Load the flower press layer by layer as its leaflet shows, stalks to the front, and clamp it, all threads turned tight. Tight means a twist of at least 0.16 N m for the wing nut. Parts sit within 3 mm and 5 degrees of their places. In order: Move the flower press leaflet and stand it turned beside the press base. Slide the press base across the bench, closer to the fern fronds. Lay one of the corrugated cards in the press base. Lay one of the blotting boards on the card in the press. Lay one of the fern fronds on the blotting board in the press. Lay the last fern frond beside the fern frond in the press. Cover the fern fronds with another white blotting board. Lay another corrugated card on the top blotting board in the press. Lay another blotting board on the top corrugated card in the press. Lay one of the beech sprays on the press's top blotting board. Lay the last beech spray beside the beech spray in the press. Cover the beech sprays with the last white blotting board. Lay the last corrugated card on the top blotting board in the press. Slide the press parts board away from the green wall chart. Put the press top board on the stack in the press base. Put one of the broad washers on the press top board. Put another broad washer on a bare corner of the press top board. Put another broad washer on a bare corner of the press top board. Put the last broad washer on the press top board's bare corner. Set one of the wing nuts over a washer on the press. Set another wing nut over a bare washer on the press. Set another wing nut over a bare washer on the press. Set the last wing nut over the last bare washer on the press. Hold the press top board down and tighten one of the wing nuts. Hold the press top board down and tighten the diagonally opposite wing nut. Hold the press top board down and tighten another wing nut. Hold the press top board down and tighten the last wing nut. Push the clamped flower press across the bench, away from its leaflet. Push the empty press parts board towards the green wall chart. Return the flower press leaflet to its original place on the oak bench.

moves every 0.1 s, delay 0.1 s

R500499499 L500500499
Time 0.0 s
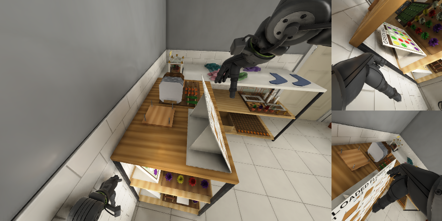C539 R549543332500600500493500600080t513490603i518589604m503590605r489590602l476588586e606504257 L445654290500600500507500400081t513510603i518411604m503410605r489410602l476412586e427621195 E496539

R500498499 L500498499
R500495499e500495500 L500495499e500495500
R499490499e500490500 L500490499e500490500
R499484499e500484500 L500485499e500484500
R499480498e500480500 L499480499e500480500
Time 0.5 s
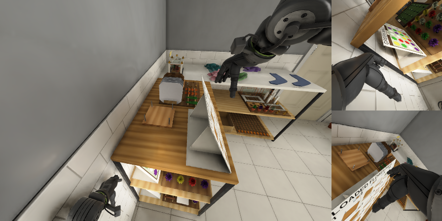C540 R549543332500600500493500600080t513490603i518589604m503590605r489590602l476588586e606503257 L445654289500600500507500400081t513510603i518411604m503410605r489410602l476412586e427620195 E496539

R500475498e500477500 L499475500e500477500
R500470499e499474499 L500471500e499475501
R500469499e499473499 L500469499e499475501
R500471499e499474500 L500472499e500475500
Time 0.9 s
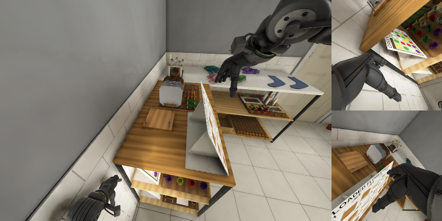C539 R549542332500600500493500600080t513490603i518589604m503590605r489590602l476588586e606502257 L445653290500600500507500400081t513510603i518411604m503410605r489410602l476412586e427620195 E496539

R499473499e500475500 L500473499e500475500
R500474499e500475500 L500474499e500475500
R500475499e500475500 L500475500e500475500
R500475499e500475500 L499475500e500475500
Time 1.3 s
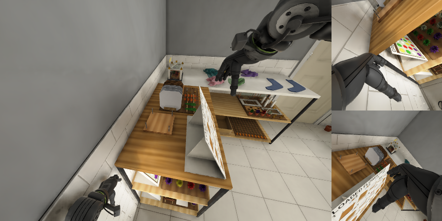C539 R549541332500600500493500600080t513490603i518589604m503590605r489590602l476588586e606502257 L445652289500600500507500400081t513510603i518411604m503410605r489410602l476412586e427620195 E496539

R499474498e500475500 L500474499e500475500
R499475498e500475500 L500475499e500475500
R499475499e500475500 L500476499e500475499
R500475499e500475500 L499475499e500475500
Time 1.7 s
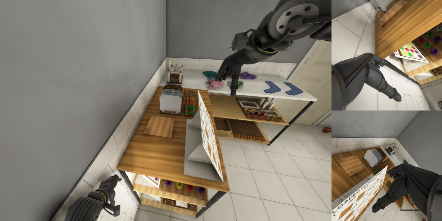C539 R549541332500600500493500600080t513490603i518589604m503590605r489590602l476588586e606502257 L445652289500600500507500400081t513510603i518411604m503410605r489410602l476412586e427620195 E496539

R500475499e500476500 L500475499e500475500
R500474499e500476500 L500474499e500475500
R500475499e500476500 L500476499e500475500
R500475499e500475500 L500475499e500475500
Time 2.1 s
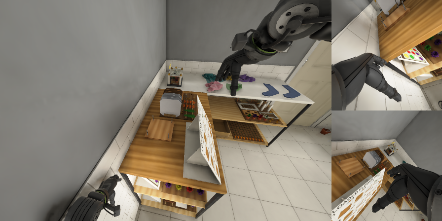C539 R549541332500600500493500600080t513490603i518589604m503590605r489590602l476588586e606502257 L445652289500600500507500400081t513510603i518411604m503410605r489410602l476412586e427620195 E496539

R499475498e500475500 L499475499e500475500
R499474498e500475500 L500475499e500475500
R499475498e500475500 L500475499e500475500
R500474499e500475500 L500475499e500475500
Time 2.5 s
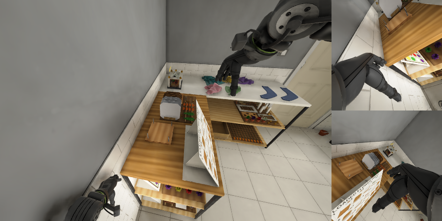C539 R549541332500600500493500600080t513490603i518589604m503590605r489590602l476588586e606502257 L445652289500600500507500400081t513510603i518411604m503410605r489410602l476412586e427620195 E496539

R500474499e500475500 L499475499e500475500
R500475499e500475500 L499476499e500475500
R500475499e500475500 L500475499e500475500
R500475498e500475500 L500475499e500475500
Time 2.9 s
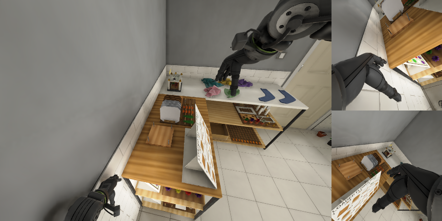C539 R549541332500600500493500600080t513490603i518589604m503590605r489590602l476588586e606502257 L445652289500600500507500400081t513510603i518411604m503410605r489410602l476412586e427620195 E496539

R499477498e501476500 L500477500e500475500
R499481498e501477501 L500481499e501475499
R499486499e501482501 L500486499e501480499
R500491499e501489500 L500491499e501488499
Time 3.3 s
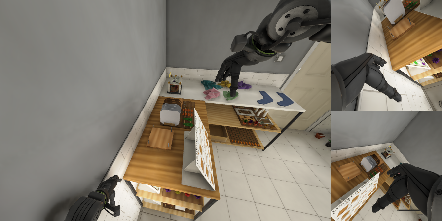C539 R549543332500600500493500600080t513490603i518589604m503590605r489590602l476588586e606503257 L445654290500600500507500400081t513510603i518411604m503410605r489410602l476412586e427620195 E496539

hold
hold
hold
hold
Rr500499500
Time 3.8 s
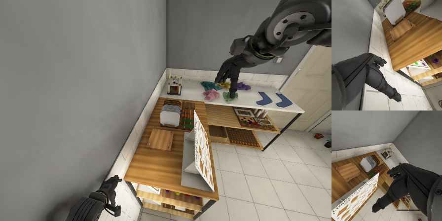C539 R549543332500600500493500600080t513490603i518589604m503590605r489590602l476588586e606504257 L445654290500600500507500400081t513510603i518411604m503410605r489410602l476412586e427621195 E496539

Ri501500500m501500500r500483501l501493503
Ri502500500r501456489l503469505
Rm502500500r502447464l506449489
Rr502464455l505454464
Rr501487466l504477460
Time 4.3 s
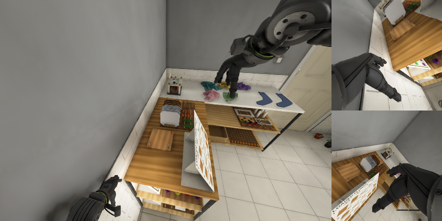C539 R549543332500600500493500600080t513490603i520589604m505590605r491538580l479544585e606504257 L445654290500600500507500400081t513510603i518411604m503410605r489410602l476412586e427621195 E496539

Rl501497475
Rr500500496l500500494
Rr500500498l500500498
R501499499500501501500
R503500498499502505500l500500499
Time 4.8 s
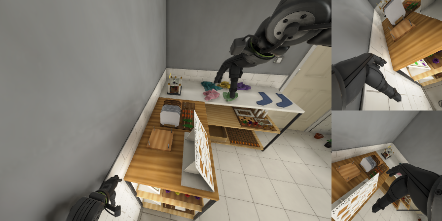C539 R549543332500600500493500600080t513489603i520589604m505590605r491534556l482532551e606504257 L445654290500600500507500400081t513510603i518411604m503410605r489410602l476412586e427621195 E496539

R507500498498504510500l500500499e509506492
R512500498497507516500e513509487
R515500497496510523500e517514484
R518500497495512530500e522521481
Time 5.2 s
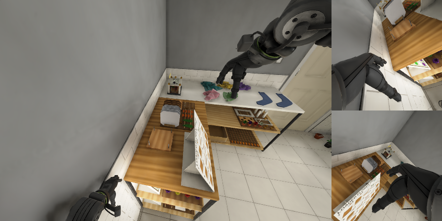C540 R552543332486599498499502600080t513489603i520589604m505590605r491534556l482533550e611507253 L445654289500600500507500400081t513510603i518411604m503410605r489410602l476412586e427621195 E496539

R519499498494513537500e525527480
R520498501493515544500e527534479
R519496504492517550500e528541481
R519495508490518556500e527548485
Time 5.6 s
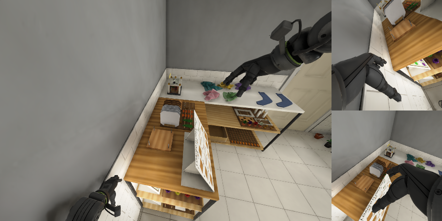C539 R557542332441580497513514598080t513489603i520589604m505590605r491534556l482533550e620519246 L445654290500600500507500400081t513510603i518411604m503410605r489410602l476412586e427621195 E496539

R520494513489518561500e526556489
R520495519487517565500e522561497
R518500526484516568500e517566506
R514507534479515570500e512568514
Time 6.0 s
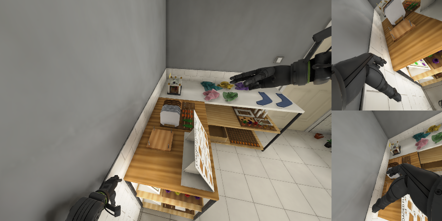C539 R563538338402516507513540591080t513489603i520589604m505590605r491534556l482533550e629540244 L445654290500600500507500400081t513510603i518411604m503410605r489410602l476412586e427621195 E496539

R506517541474513569500e504569526
R493529548468511566500e496565537
R475542552463507561500e488557545
R452552551458503554500e479545556
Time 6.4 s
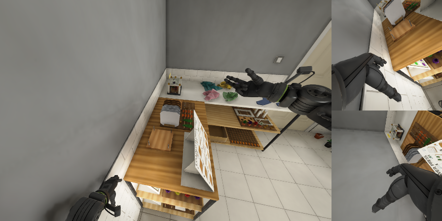C539 R565543354424443530479566572080t513489603i520589604m505590605r491534556l482533550e628564256 L445654290500600500507500400081t513510603i518411604m503410605r489410602l476412586e426621195 E496539

R430562546453500545500e472535561
R411570536449497535500
R401574524445496527500e461509564
R406576515437500522500e458492563
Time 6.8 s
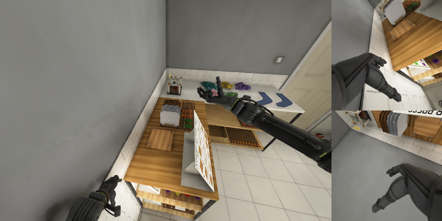C540 R542565372458439567438573528080t513489603i520589604m505590605r491534556l482533550e616575278 L445654289500600500507500400081t513510603i518411604m503410605r489410602l476412586e427621194 E496539

R426575510428508520500e458475558
R452571504423520517500e458462552
R477562496425530512500e462454542
R495550486432537506500e464450534
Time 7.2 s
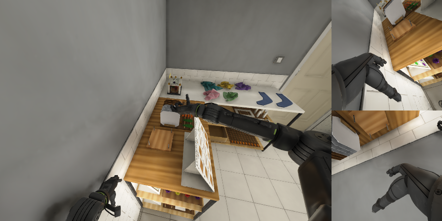C540 R518594377479506598420556479080t513489603i520589604m505590605r491534556l482533550e602566297 L446654289500600500507500400081t513510603i518411604m503410605r489410602l476412586e427621194 E496539

R508537479441540500500e466449526 Le500499500
R516523476451541496500e468450519
R521511475460540493500e471455513
R522502477469538492500e475461508
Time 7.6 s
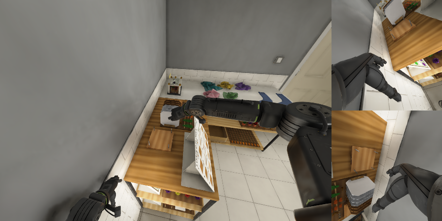C540 R522610369522568570410542487080t513489603i520589604m505590605r491534556l482533550e591548304 L446654289500600500507500400081t513510603i518411604m503410605r489410602l476412586e427621194 E496539

R521496480476534492500e478467505
R518493484483528493500e482474503
R513492487488521494500e487481501
R508494491493513496500e491488501
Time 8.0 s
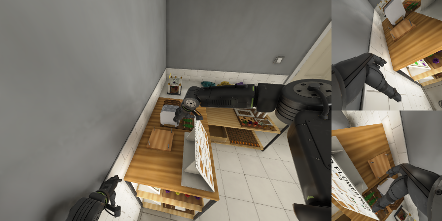C540 R531609362550580533414550510080t513489603i520589604m505590605r491534556l482533550e585538305 L446654289500600500507500400081t513510603i518411604m503410605r489410602l476412586e427621194 E496539

hold
R501499498499502500500
hold
hold
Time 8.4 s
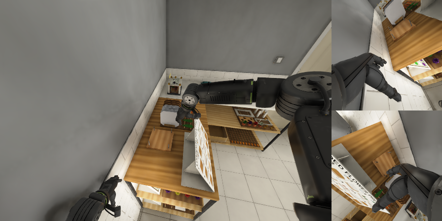C540 R532608360555580525416552515080t513489603i520589604m505590605r491534556l482533550e584536305 L446654289500600500507500400081t513510603i518411604m503410605r489410602l476412586e427621194 E496539

hold
hold
R500499498
hold
R500498498
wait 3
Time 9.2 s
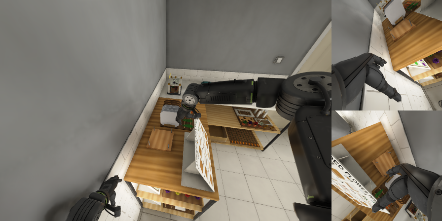C540 R532608360554580525416552515080t513489603i520589604m505590605r491534556l482533550e584536305 L446654289500600500507500400081t513510603i518411604m503410605r489410602l476412586e427621194 E496539

R505508498t500505501i500492501m500495500
R510517497t500510501i500487501m500489500
R516527496t500511501i500486501m500488500
R519531495t500513500i500489500m500488500
R518530495t500512500i500489500m500488500
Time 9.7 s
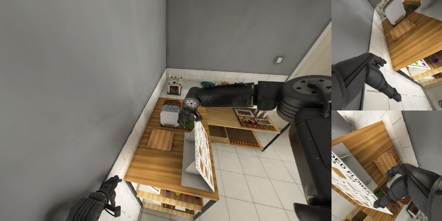C540 R536615359554580525416552515064t513500605i520575606m505579605r491534556l482533550e587541305 L446654289500600500507500400081t513510603i518411604m503410605r489410602l476412586e427621194 E496539

R515525496t500512500i500489500m500488500e506510499
R509516497t500512500i500490500m500488500
R504507498t500504500i500495500m500495500
Rt500503500i500497500m500495500
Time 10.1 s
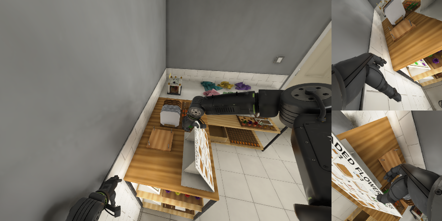C540 R541623358554580525416552515036t513514605i520562606m505564605r491534556l482533550e589543304 L445654289500600500507500400081t513510603i518411604m503410605r489410602l476412586e427621194 E496539

Rt500503500
Ri500497499m500498499
R501500499t500501500i500499500m500499500
R503504498t500501500
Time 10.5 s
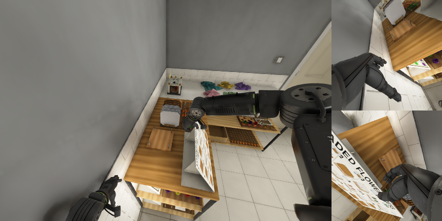C540 R541623358554580525416552515030t513517605i520560605m505561605r491534556l482533550e589543304 L446654289500600500507500400081t513510603i518411604m503410605r489410602l476412586e427621194 E496539

R506508498t500501500i500501500
R508514497e506512499
R510517497e509518498
R510517496
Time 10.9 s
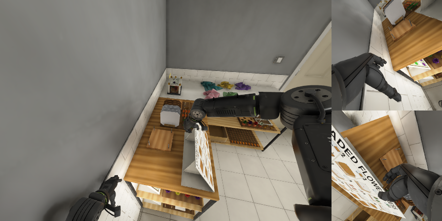C540 R543627358554580525416552515030t513518605i520560605m505561605r491534556l482533550e591547304 L446654289500600500507500400081t513510603i518411604m503410605r489410602l476412586e427621194 E496539

R510514497500500499500
R506508498
hold
hold
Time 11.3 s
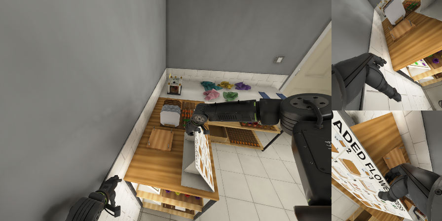C540 R546631357555580525417553515030t513518605i520560605m505561605r491534556l482533550e592549303 L445654289500600500507500400081t513510603i518411604m503410605r489410602l476412586e427621194 E496539

hold
Rt500505500i500496500m500495500
hold
Rt500505500i500496500m500495500
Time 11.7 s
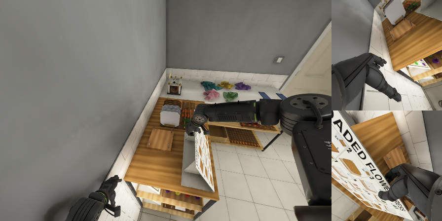C540 R546631357555579525417553515024t513521605i520558605m505557605r491534556l482533550e592549304 L445654289500600500507500400081t513510603i518411604m503410605r489410602l476412586e427621194 E496539

Rt500505500i500496500m500495500
Rt500504500i500496500m500495500
Rt500504500i500496500m500495500
Rt500505500i500496500m500494500
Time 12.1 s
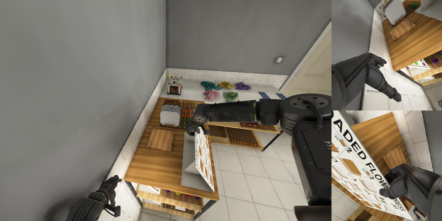C540 R546631357555579525417553515013t513526605i520553605m505551605r491534556l482533550e592549304 L445654289500600500507500400081t513510603i518411604m503410605r489410602l476412586e427621194 E496539

Rt500505500i500496500m500495500
Rt500505500i500495500m500494500
Rt500505500i500495500m500494500
Rt499505500i500495500m500499499
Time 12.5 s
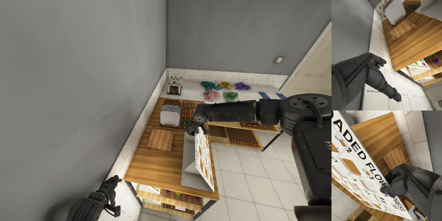C540 R546631357555579525417553515002t513532605i520548605m505546606r491534556l482533550e592549304 L446654289500600500507500400081t513510603i518411604m503410605r489410602l476412586e427621194 E496539

Rt499505500i500495500
Rt500503499i500498500m500497499
Rt501513495i498494497m499490496r500500499l501500499
Rt503524488i497488494m498484493r500500497l501500498
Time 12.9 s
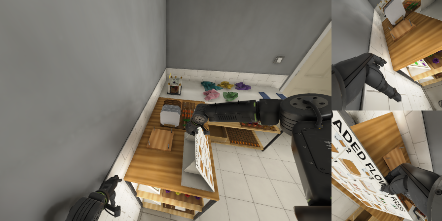C540 R546631357555579525417553515000t513533605i520545606m506545606r491534555l482533550e592549304 L446654289500600500507500400081t513510603i518411604m503410605r489410602l476412586e427621194 E496539

Rt504531482i497485492m498483490
Rl501500498
Rt504531483i498485493m497483490r500500498l501500498
R501498498501501501500r500500498
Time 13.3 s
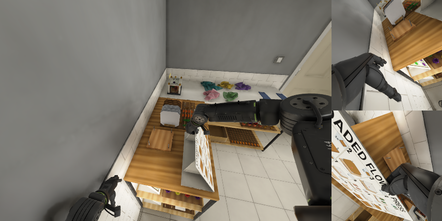C540 R546632357555580525417553515000t512535604i515544604m505544605r492533553l483533547e592549303 L445654289500600500507500400081t513510603i518411604m503410605r489410602l476412586e427621194 E496539

R503497498501501502500r500500498l500500498
R506495497501500503500
R509494497501500504500t503531482i495487494r500500498l500500498
R510494497501500504500
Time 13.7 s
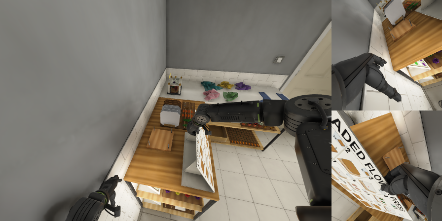C540 R548630357552581526415550516000t514534605i522544605m506544606r492533550l482533545e596549301 L446654289500600500507500400081t513510603i518411604m503410605r489410602l476412586e427621194 E496539

R509494497501500503500
R506496497500500502500r500501498l500501499
R503497498
hold
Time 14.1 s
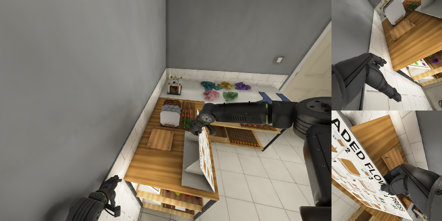C540 R550629356550583526413547516000t514534605i523543605m506544606r492534548l482534544e599549299 L445654289500600500507500400081t513510603i518411604m503410605r489410602l476412586e427621194 E496539

R500498499500500500500
hold
hold
R502498498500500501500t504532482i493486493r500501499l500501499
R505497497500500502500
